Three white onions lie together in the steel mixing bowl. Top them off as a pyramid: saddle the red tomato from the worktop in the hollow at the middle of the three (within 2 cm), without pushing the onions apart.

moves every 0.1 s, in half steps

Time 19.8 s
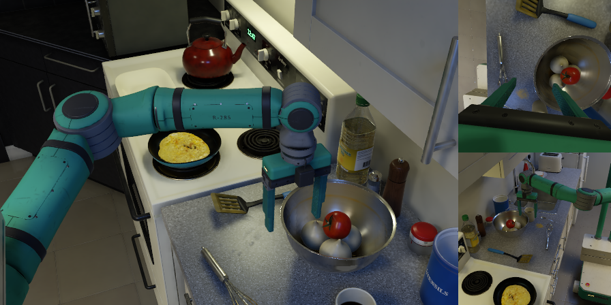C538 R527697440500600500594500534098e430633440

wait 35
R501498497
hold
R500500500
hold
hold
hold
R500500500
done
